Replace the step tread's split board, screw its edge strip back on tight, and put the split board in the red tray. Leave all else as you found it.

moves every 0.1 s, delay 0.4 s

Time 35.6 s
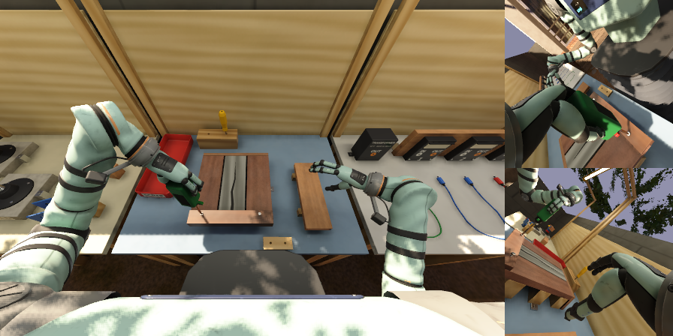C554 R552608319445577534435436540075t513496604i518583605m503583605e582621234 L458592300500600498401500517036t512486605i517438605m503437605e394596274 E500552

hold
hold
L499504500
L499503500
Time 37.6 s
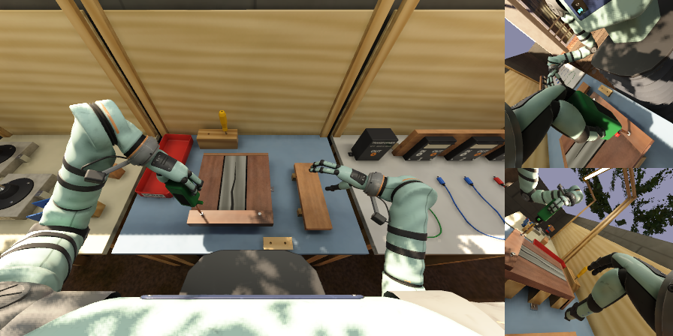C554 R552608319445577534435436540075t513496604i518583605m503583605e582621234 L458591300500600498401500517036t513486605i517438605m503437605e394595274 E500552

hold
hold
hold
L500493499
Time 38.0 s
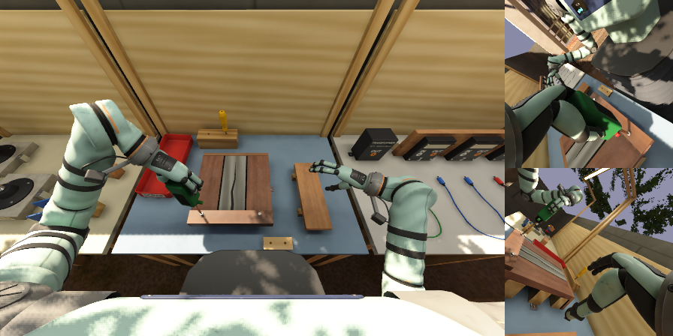C554 R552608319445577534435436540075t513496604i518583605m503583605e582621234 L458591300500600498401500517036t513486605i517438605m503437605e394595274 E500552

L501484501
L507483513500502500500
R497498500 L514487526500505500500e517490528
R481499503e492501503 L519493535500507500500
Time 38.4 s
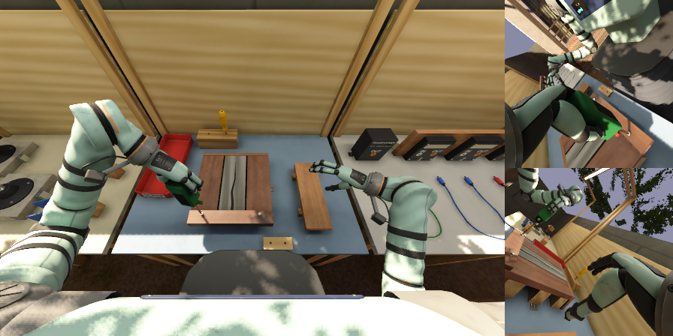C554 R552608319445577534435436540075t513496604i518583605m503583605e582621234 L458591300499600498401500517036t513486605i517438605m503437605e394595274 E500552

R463500506500499500500e490502506 L522496539500508500500e525489530
R455499508e493502508 L522497540501508500500e523485529
R452499508500499500500e495501510 L521497540501507500500
R452499508e493501513 L521498540501507499500
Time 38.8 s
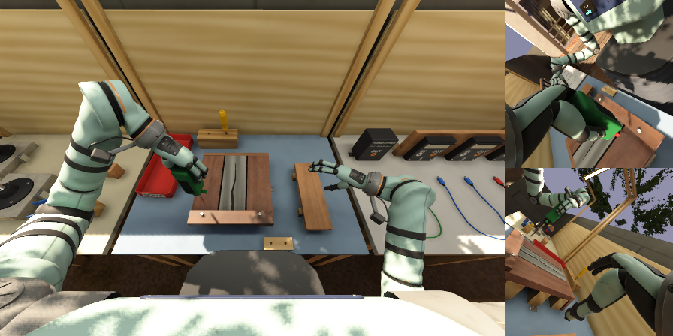C554 R551608319445577534435436540075t513495604i518583605m503583605e582621234 L462586308499600497402500522036t513486605i517438605m503437605e397590282 E500552

R453499508500499501500e493501516 L522498540501508499500
R453498508e494500519 L522497540501508500500e530478524
R454499509500499500500e498498523 L520497537502507500500e528476521
R455499514e496497529 L513497523502504500500
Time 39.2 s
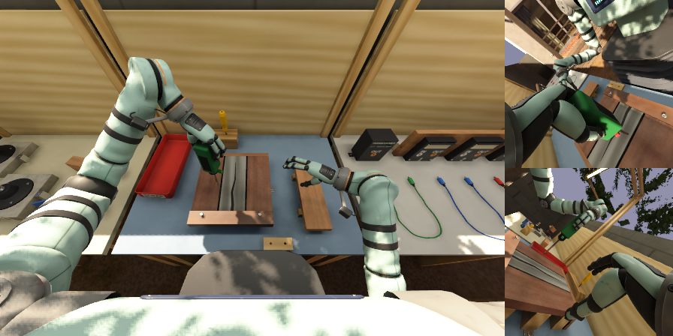C554 R531608323445577533434436539075t513495604i518583605m503583605e578622237 L472586326499600497406500533036t513486605i517438605m503437605e408584295 E500552

R459499517e495496531
R474498510e497496521
hold
R499498498
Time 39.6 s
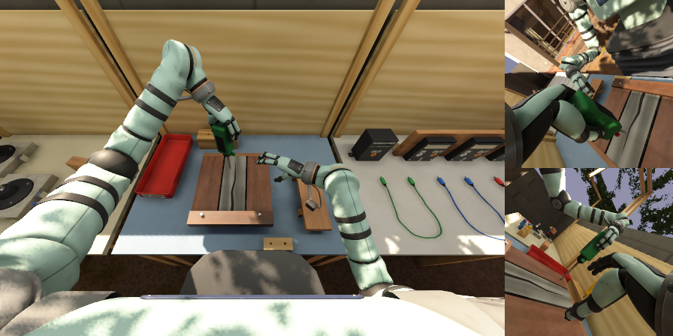C554 R510608327445577532433436539075t513495604i518583605m503583605e576622245 L480586343498600497410500544036t513486605i517438605m503437605e422576305 E500552

hold
hold
hold
R500499500 L500498500
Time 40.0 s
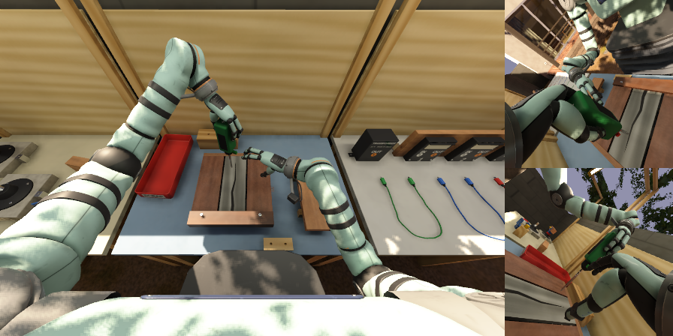C554 R502608331445577532433436539075t513495604i518583605m503583605e575621253 L481586344499600498410500544036t513486605i517438605m503437605e424575306 E500552

R500499500 L500498500
hold
hold
R492501504
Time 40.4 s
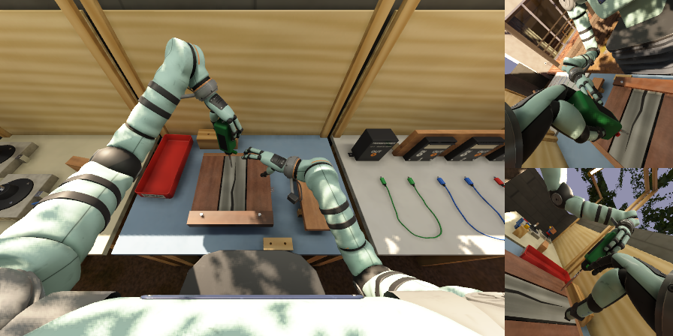C554 R501608331444577532434436539075t513495604i518583605m503583605e574621253 L481586344499600498410500544036t513486605i517438605m503437605e424575306 E500552

R485503508e494498513
R485502508e499497514
R489500505e501497511
R492498503e501496510
R493498502e501497509
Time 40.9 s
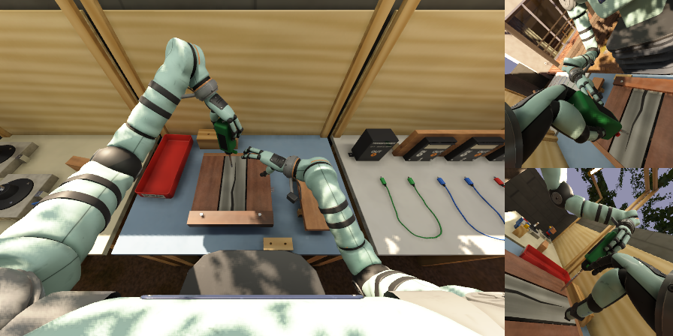C554 R500609333444577532434436539075t513495604i518583605m503583605e573621254 L481586344499600498410500544036t513486605i517438605m503437605e424575306 E500552

R495498501m500502500
hold
hold
hold
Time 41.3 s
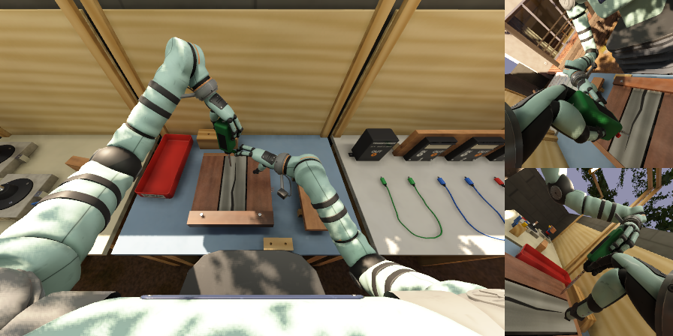C554 R495610335444577532434436539074t513495604i518583605m503581605e573619259 L481586344498600498410499544036t513486605i517438605m503437605e424575306 E500552

R513499494t500505500i500496500m500495500
R526499489t500509501i500495501m500497500 L499497500500498499500
R531498487t501521501i500488501m500493500 L492498508500489500500
R530499488t501532497i500480499m500489499 L484499517500478500500
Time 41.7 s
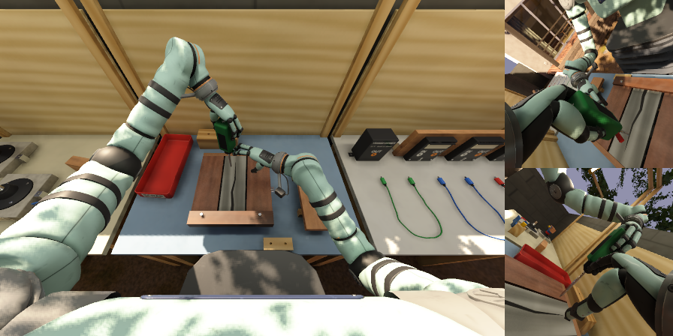C554 R494609336444577532434436539074t513496604i518582606m503583605e573619260 L481586344498600498410499544036t513486605i517438605m503437605e424575306 E500552

R519502492497504498500t500499499i500503499m500499500 L479500521500473500500
R507504497494509496500t499485499i500509499e492505490 L478500521500473500500
R498504500492513495500e478508492 L478500521500473500500
R493503502491514495500 L478500522501473500500
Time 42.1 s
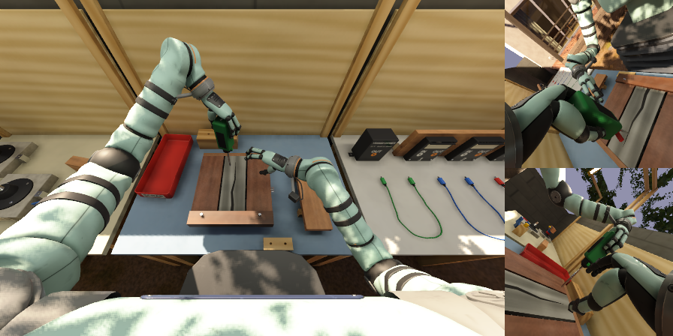C554 R504609332444577532434436539052t513510606i518573606m503577605e581618256 L478586347499600498406500533036t513486605i517438605m503437605e423576305 E500552

R490504503491515495500m500501500e476505503 L479500521501473500500e496507495
R488504504491515494500i500501500e482502510 L480499521500472500500t502467489e497507496
R487504504491515494500e485499515 L481499521500472500500
R487505505491515495500e485497517 L481499522501472501500
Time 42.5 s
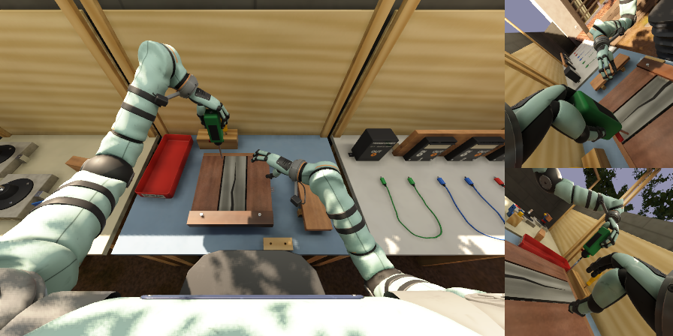C554 R507612331454583532437444554062t512503605i518577605m503577605e580620251 L469588357500600497400500492036t513486605i517438605m503437605e418578303 E500552

R487505505491515495500e484496519 L480500521501473501500
R486505505491515494500e483495522 L480500521500473500500
R486504505491515494500e482494523 L481500522500472500500
R487504505491515495500e481492523 L484499523501472501500
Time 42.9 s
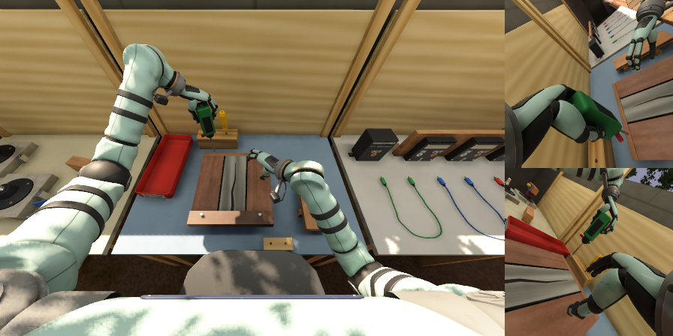C554 R502615334468590528448458574065t512501604i518578605m503578605e571621255 L460588367502600497412500452036t513486605i517438605m503437605e416581301 E500552

R487505505491515495500e480490523 L487500525501473501500
R488505505491514495500e479489523 L490501527501473500500
R488505505490514495500e478488522 L494502531501473500500
R487505506490515495500e476486522 L498503535500472501500
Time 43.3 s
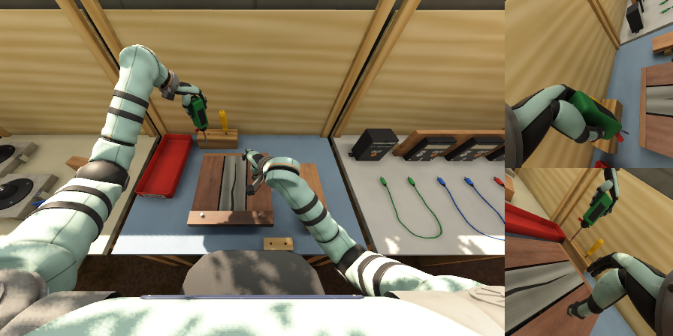C554 R497618336482596521464473589065t512501604i518578605m503578605e564619263 L451590377503600497439499421036t513486605i517438605m503437605e416581300 E500552

R487505506491515495500e476484521 L500502537500472501500
R489504505492514495500e478485518 L502502534501474501500
R494502502495508497500e486490511 L502500520502484501500
Re496496504
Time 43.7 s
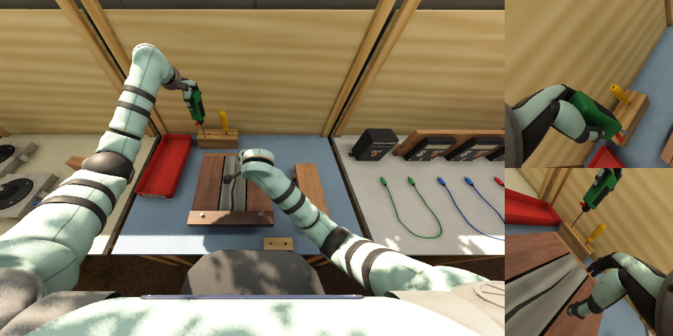C554 R491621339493599509483490598065t512501604i518578605m503578605e555614273 L447592391504600498476499403036t513486605i517438605m503437605e419577303 E500552

hold
hold
hold
hold
